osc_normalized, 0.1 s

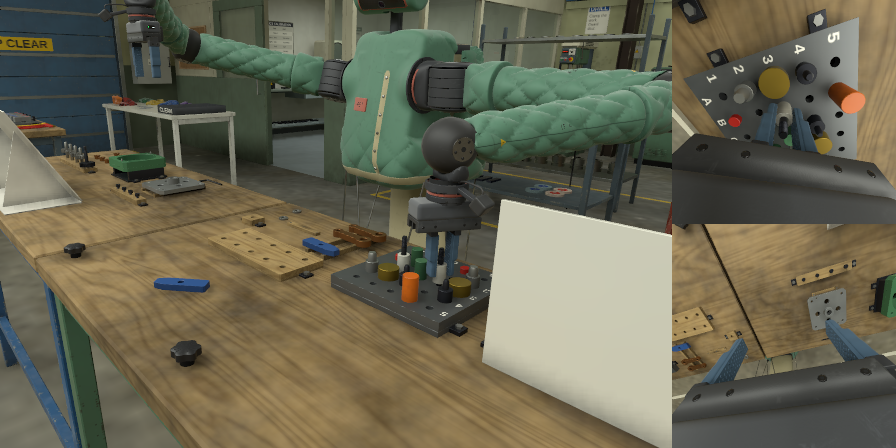R 737 -228 363, 0 0 -100, 0 -100 0, 110. L 582 625 58, 0 1 -100, 89 -45 0, 21. Base. Camera 1212 1095 382, -61 -73 -31, -77 64 1

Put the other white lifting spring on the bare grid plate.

[0.000, 0.000, 0.000, 0.000, 0.000, 0.000, -1.00, -0.001, -0.001, -0.003, 0.000, 0.000, 0.000, 1.00, 0.000, 0.000, 0.000]
